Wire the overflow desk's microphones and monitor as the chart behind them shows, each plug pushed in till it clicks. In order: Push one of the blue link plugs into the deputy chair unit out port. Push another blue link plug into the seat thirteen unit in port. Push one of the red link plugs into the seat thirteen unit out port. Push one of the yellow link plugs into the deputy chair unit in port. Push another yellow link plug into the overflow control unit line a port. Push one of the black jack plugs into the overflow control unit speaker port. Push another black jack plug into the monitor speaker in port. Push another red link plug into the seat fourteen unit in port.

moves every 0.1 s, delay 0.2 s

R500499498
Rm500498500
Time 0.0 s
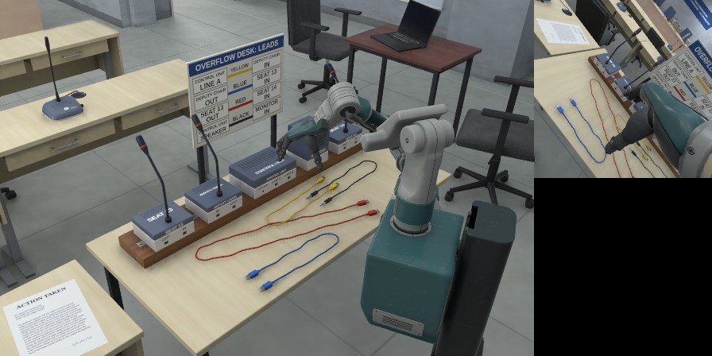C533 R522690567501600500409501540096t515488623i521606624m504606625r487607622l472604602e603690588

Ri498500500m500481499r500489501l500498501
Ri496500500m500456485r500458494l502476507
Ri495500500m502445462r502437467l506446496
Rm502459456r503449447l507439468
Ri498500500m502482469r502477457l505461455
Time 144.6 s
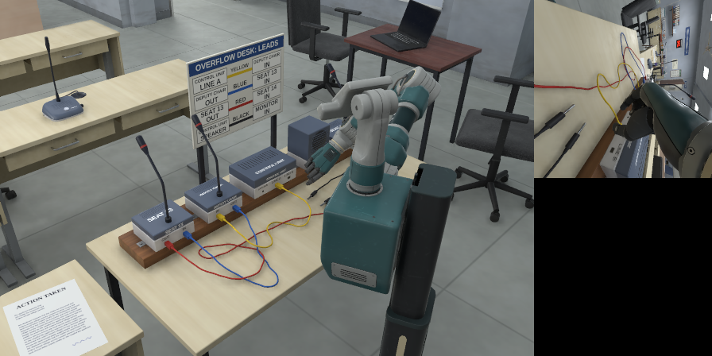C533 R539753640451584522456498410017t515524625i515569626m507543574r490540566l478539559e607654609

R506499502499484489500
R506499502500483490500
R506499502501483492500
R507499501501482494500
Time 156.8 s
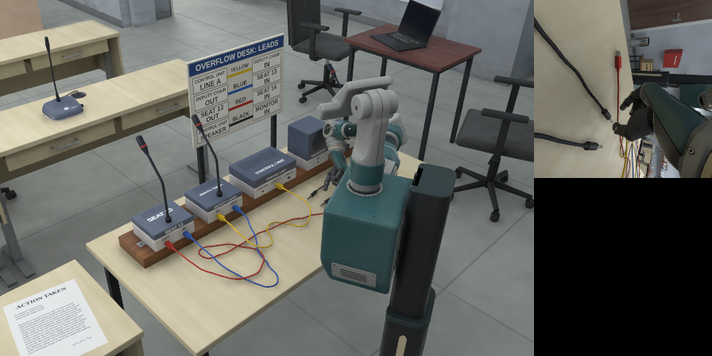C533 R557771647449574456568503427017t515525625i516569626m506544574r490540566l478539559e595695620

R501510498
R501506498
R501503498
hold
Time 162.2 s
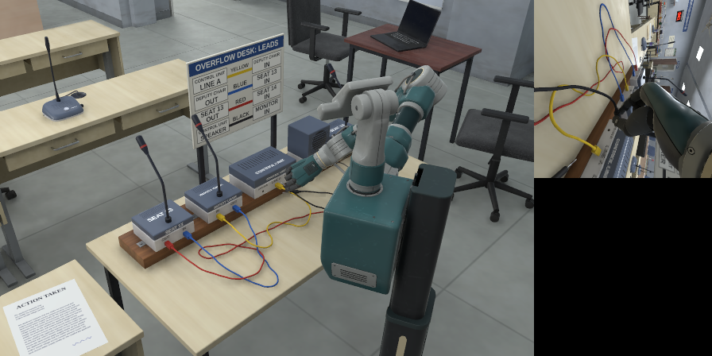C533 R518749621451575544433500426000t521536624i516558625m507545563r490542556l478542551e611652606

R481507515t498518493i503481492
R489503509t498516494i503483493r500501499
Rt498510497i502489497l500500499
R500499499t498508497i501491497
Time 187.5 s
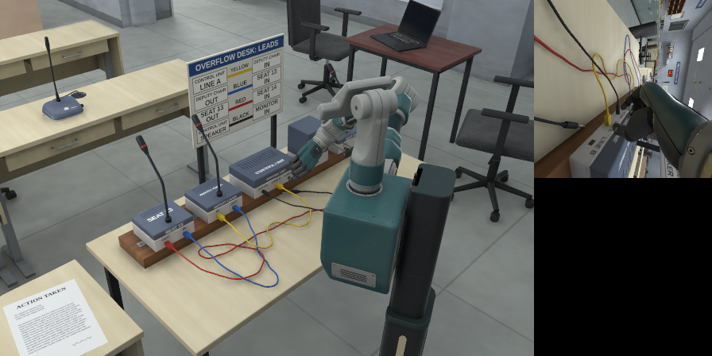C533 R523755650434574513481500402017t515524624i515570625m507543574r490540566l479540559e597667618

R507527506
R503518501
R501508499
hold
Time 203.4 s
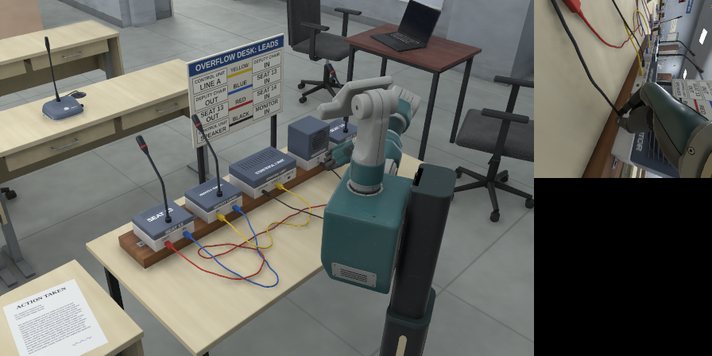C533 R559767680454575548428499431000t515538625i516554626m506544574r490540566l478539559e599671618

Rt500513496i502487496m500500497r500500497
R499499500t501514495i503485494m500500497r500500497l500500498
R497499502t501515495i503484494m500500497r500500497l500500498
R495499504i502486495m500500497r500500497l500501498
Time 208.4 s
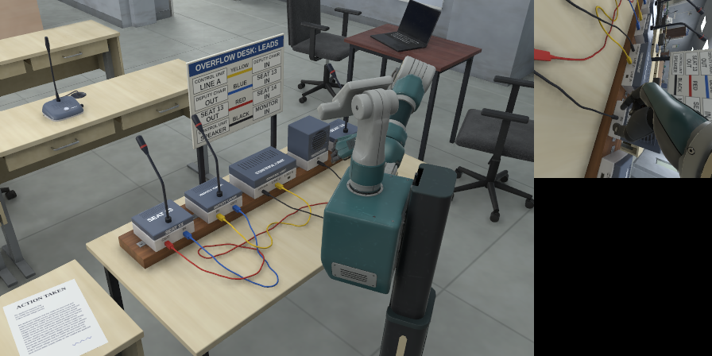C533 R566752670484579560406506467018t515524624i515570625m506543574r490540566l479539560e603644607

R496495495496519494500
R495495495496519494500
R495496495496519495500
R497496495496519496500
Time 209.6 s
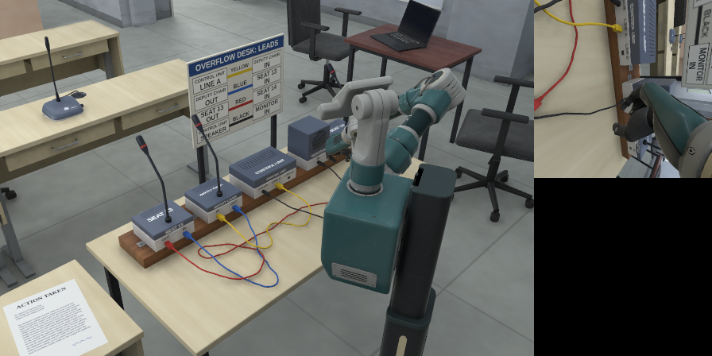C533 R566749665533584543407521531018t515524624i515570625m506543574r490540566l479539560e621650596

R503500493503520500500
R503500492504519500500
R504501492504519499500
R504501491505519499500
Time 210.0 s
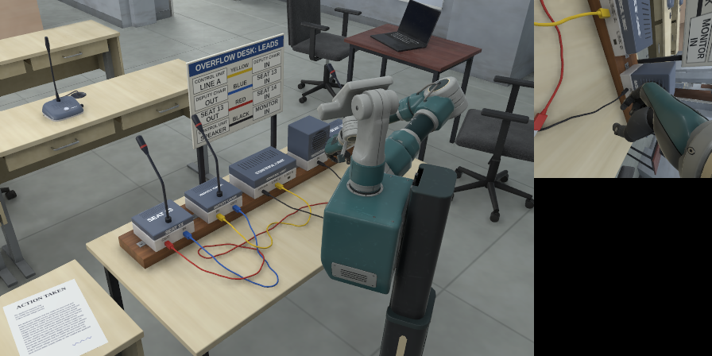C533 R567749662543584534419520555018t515524624i515570625m506543574r490540566l479539560e625656597

R504501491505519499500
R503501491505518500500
R504502491505519499500
R504503490505519499500
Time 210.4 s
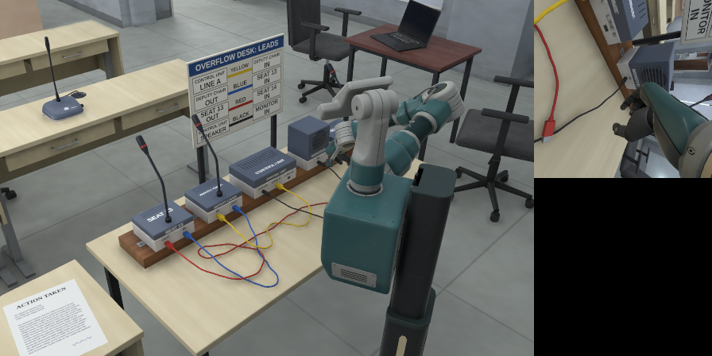C533 R569749659552581527436516575018t515524624i515570625m506543574r490540566l479539560e624660599

R503503490504519499500
R503502489504519499500
R503503489504520499500e491514512
R504504488503520500500
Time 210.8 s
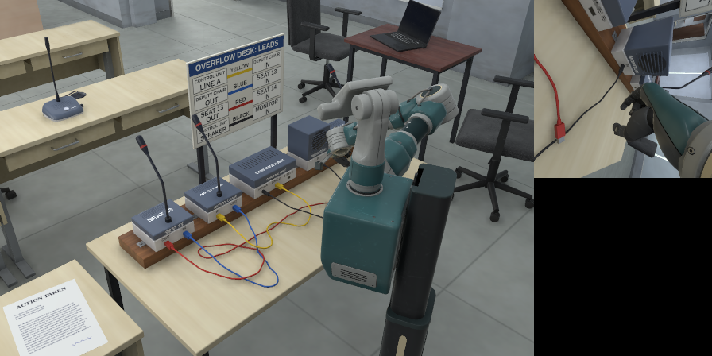C533 R571750655559579517458511590018t515524624i515570625m506543574r490540566l479539560e621664603

R503504488503520500500
R503504488503519500500
R503505487503519500500
R504506487503520500500
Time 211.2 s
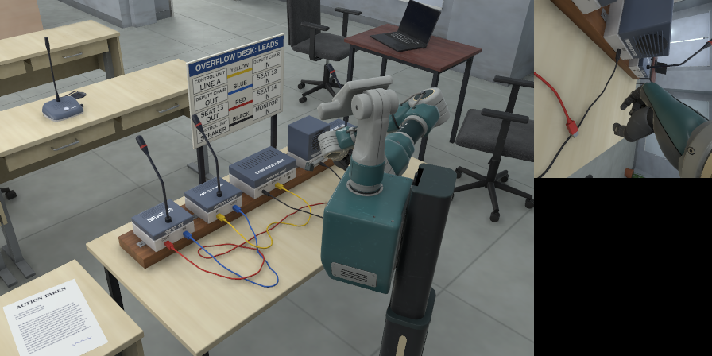C533 R573752650562579504485507599018t515524624i515570625m506543574r490540566l479539560e618669607

R504508486503520500500
R504511485503519500500
R505518484503516499500
R507525483502512499500
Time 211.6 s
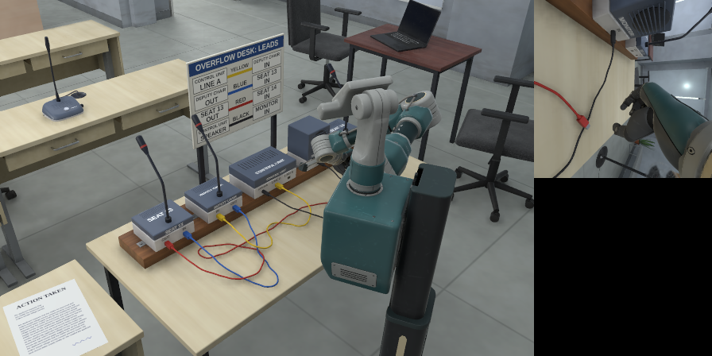C533 R574755645561579491512503599018t515524624i515570625m506543574r490540566l479539560e614673611

R506528485501507499500
R505524489
R503515493
hold
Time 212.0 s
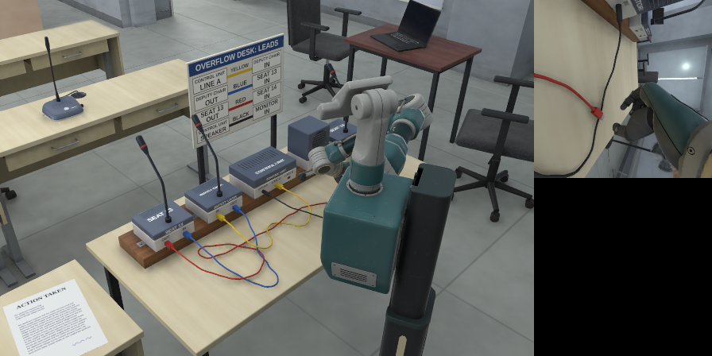C533 R576764638560579484527500596018t515524624i515570625m506543574r490540566l479539560e609676614

hold
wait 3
R499499500
hold
hold
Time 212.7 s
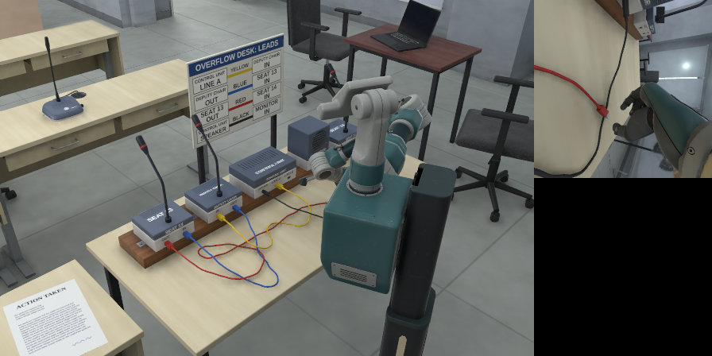C533 R577767637560578484527500596018t515524624i515570625m506543574r490540566l479539560e607678615

hold
R495515502500498501500t500504500i500496500
R491528505500496501500t500505500i500495500
R492529504500496500500i500495500
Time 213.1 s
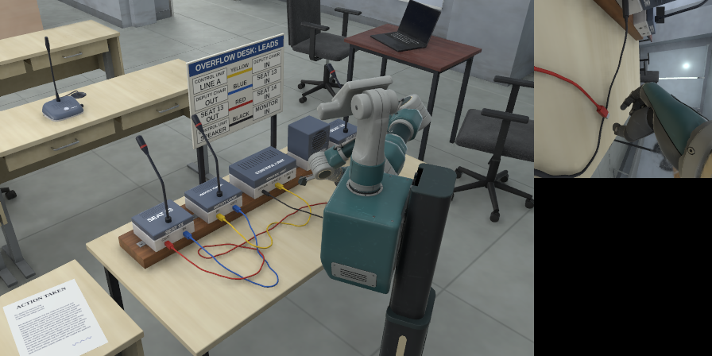C533 R577767638560578483527500596018t515524624i515570625m506543574r490540566l479539560e607678615

R497518501t500504499i500495499m500500499l500500499
R500510499t500501500i500499500m500501500l500501500
R501506498t500504499i500495499m500500499l500500499
Rt501510497i502490497m500500497r500500497l500500498
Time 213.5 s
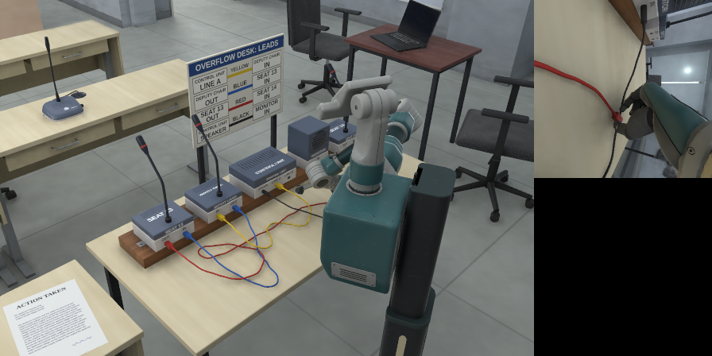C533 R574777639560579486523500597010t515529624i515564625m506543574r490540566l479539560e602682618

Rt500499500i500501500m500500501r500501500l500499500
Ri499504501l500500501
Rt500495502i499505502m500500502
Ri499504501r500500501
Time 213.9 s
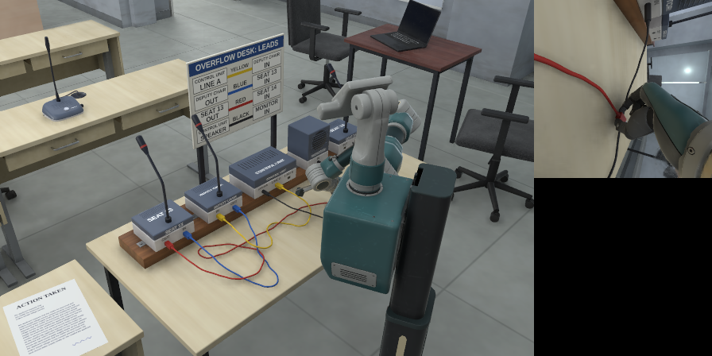C533 R574778639560579486523500597005t515533623i516560624m506544572r490540564l479539558e601683618

Rt500504501i500496501
Rt501506500i501494500
Rt501507500i501493500
R501500499t500507499i501490499
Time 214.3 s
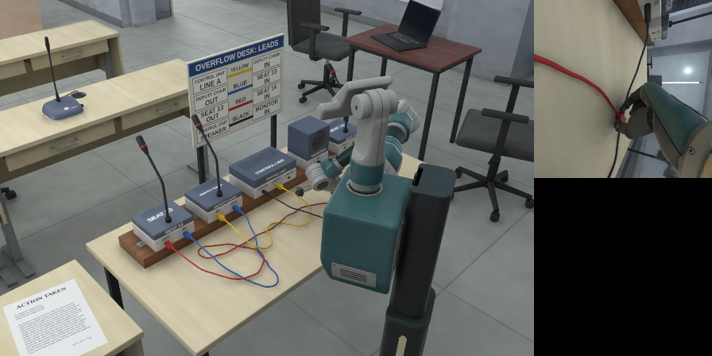C533 R574778639560579486523500597008t514531625i515564626m506544574r490540566l478539560e601683618

Rt501506498i502491497
Rt502515494i503482493m500500497r500500497l501500498
Rt503524490i505474488
Rt503527489i505473488m500500497r500500497l501500497
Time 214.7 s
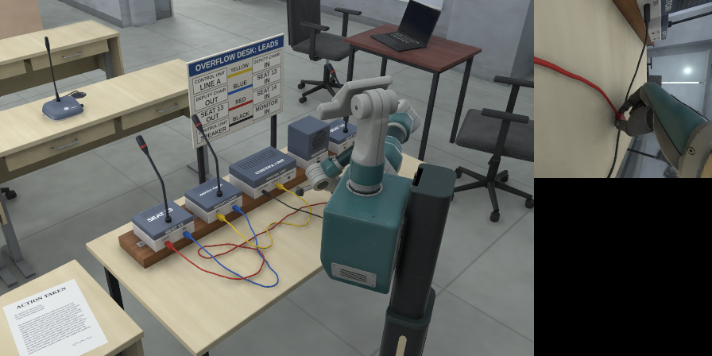C533 R574778639560579486522500597004t515533625i515560627m506544574r490540566l478539560e601683618

Ri505474488m500500497r500500497l501500497
Rm500500497r500500497
Rm500500497r500500497l500500498
Rm500500497r500500497l500500498
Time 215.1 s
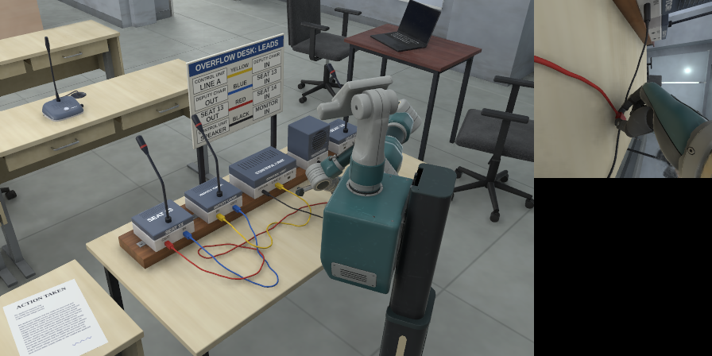C533 R574778639560579486523500597002t515535624i516559626m507544570r490540562l479539556e601683618

R500498499
R500495499m500500497r500501497l500501498
R500491499t503523491i504477490m500500497l500501498
R500486499t502515495i502485494m500500497
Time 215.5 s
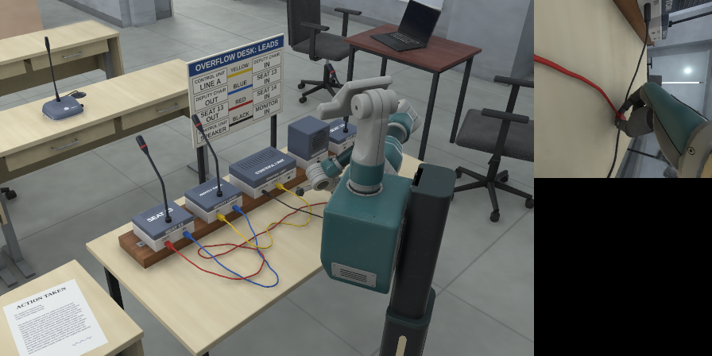C533 R574778639560579486522500597002t514534624i516559626m507544567r490540559l479539554e601683618

R500486499t502512496i501487496m500501497r500501499l500501499
Rl500501499
Rt503513496r499501499
Rr499501499l500501499
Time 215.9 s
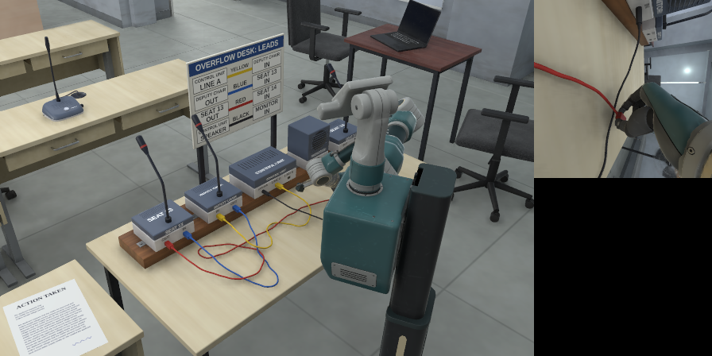C533 R574773639560579486522500597003t514534624i515560626m507545563r490541557l478541552e603681617

hold
R501496498500499500500
R500481498500493500500t502514496i502485495r500501500
R500465498500485500500e522482487
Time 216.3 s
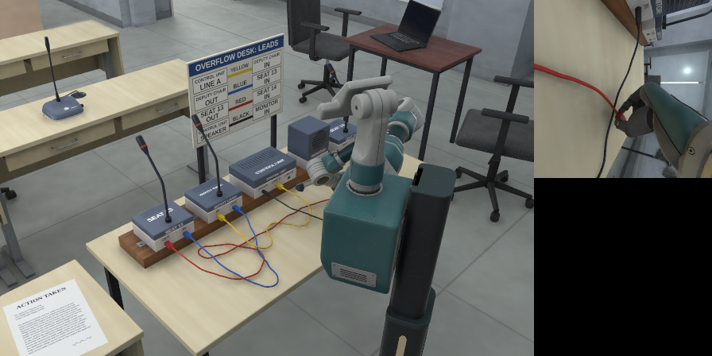C533 R574773639560579486522500597004t515534624i516560626m507545562r490542556l478542551e604681617

R499463499501481500500e527480484
R500471500501480500500t502515495i503484494e524481484
R499481502500480500500t502518494i503481493
R498486503500480499500t502514496i503485495
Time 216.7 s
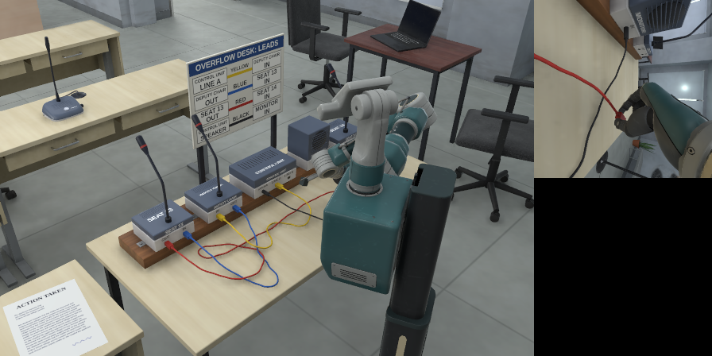C533 R574762640561579499503500600003t515534624i515560626m507545562r490543556l478542551e611675613

R498489503500481499500
R498490503500481500500
R498491503500481500500t502514495
R499491503500480500500t502516495i501484494
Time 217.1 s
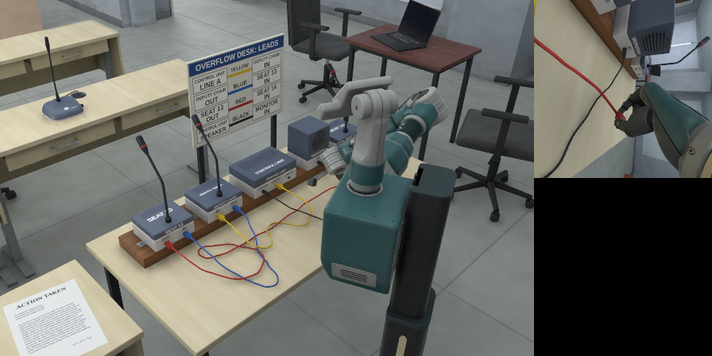C533 R573756642560579515476500597004t515534625i517559626m507545562r490543556l478542551e617668607

R499492503500480500500t502514496i501486495
R499492503500481500500t502516495i502484494
R499493502500483500500t502514495i502486495
R499494502500487500500
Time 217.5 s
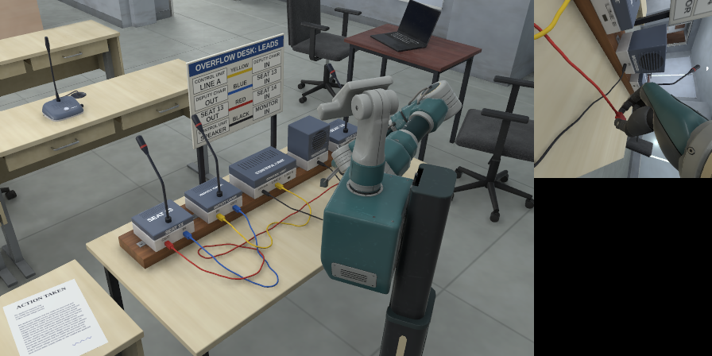C533 R572753644554579531450500587004t515534625i516559626m507545562r490543556l478542551e622661601

R500497501500493501500
R500499500500497501500
hold
R499499499
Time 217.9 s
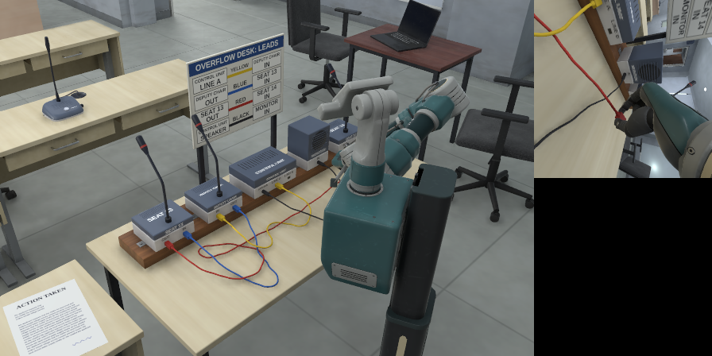C533 R572751645548579538437500578003t515534624i515560626m507545562r490543556l478542551e625656596

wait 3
B500499500
B498494500
B494486500
B490477500
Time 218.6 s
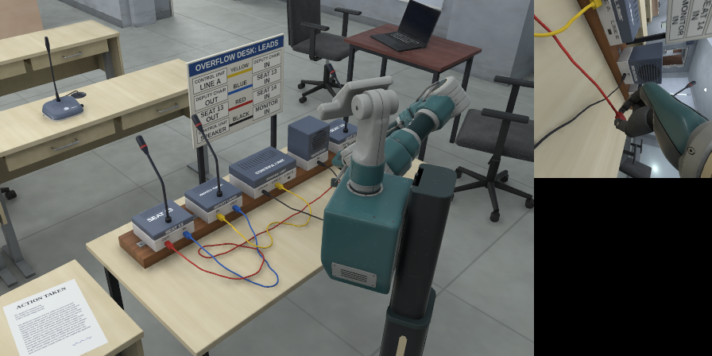C533 R572751645548579539437500578003t515534624i515560626m507545562r490543556l478542551e625656596

B487469500
B484463500
B482457500
B480454500
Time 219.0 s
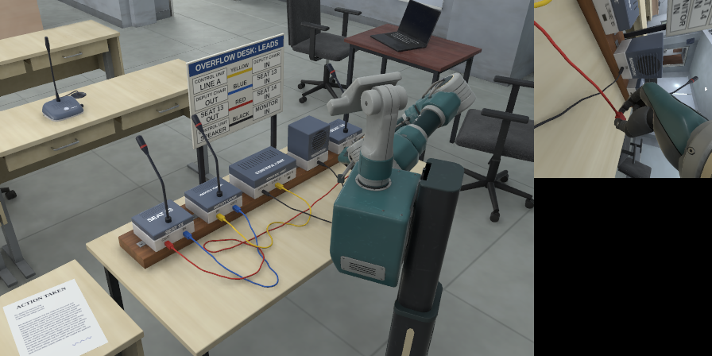C533 R579751653548579538437500578003t515534624i515560626m507545562r490543556l478542551e631656602

B480451500
B479451500
B480451500
B480454500
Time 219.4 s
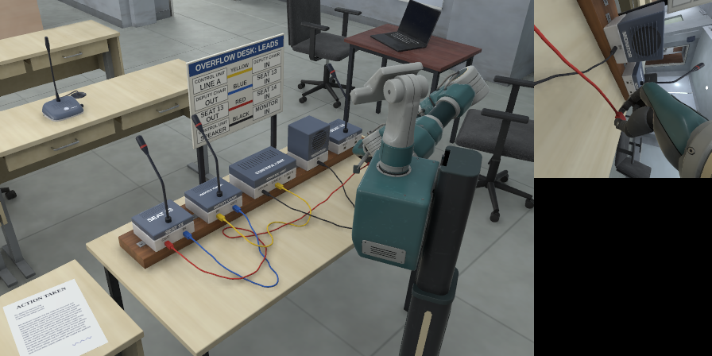C533 R594751667548579538437500578003t515534624i515560626m507545562r490543556l478542551e645656615

B482458500
B484463500
B487469500
B491477500
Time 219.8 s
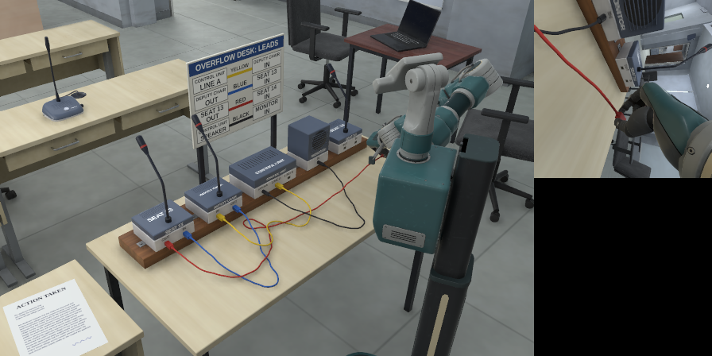C533 R609751681547579538437500578003t515534624i515560626m507545562r490543556l478542551e660655630

B494486500
hold
hold
hold
